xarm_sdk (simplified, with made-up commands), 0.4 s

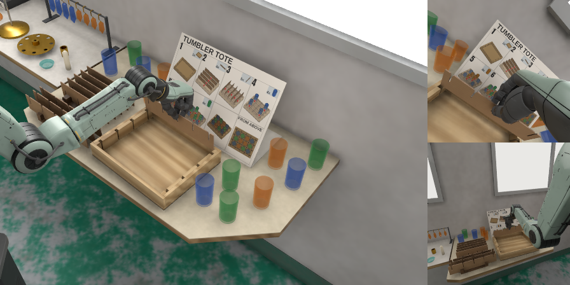R 484 -501 133, 3 -11 -99, 68 -72 10, 0, tips 20 46 148, 31 63 150, 8 64 150, -14 52 67. Base. Camera -646 -470 1160, 69 -9 -72, -10 -99 3
arm.set_servo_cartesian([484.4, -501.5, 133.2, 174.4, 3.0, 43.0])
arm.set_gripper_position(0)
arm.move_thumb(19.9, 46.5, 148.2)
arm.move_index(30.9, 63.4, 150.0)
arm.move_middle(8.0, 63.6, 149.9)
arm.move_ring(-14.2, 51.6, 67.0)
base.move(0.0, 0.0, 0.0)

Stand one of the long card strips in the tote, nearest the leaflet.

arm.set_servo_cartesian([484.4, -499.3, 121.4, 173.9, 2.9, 43.0])
arm.move_thumb(21.6, 59.5, 143.5)
arm.move_index(29.0, 57.2, 147.4)
arm.move_middle(7.2, 58.5, 147.5)
arm.move_ring(-14.2, 51.6, 66.9)
base.move(0.2, 0.0, 0.0)
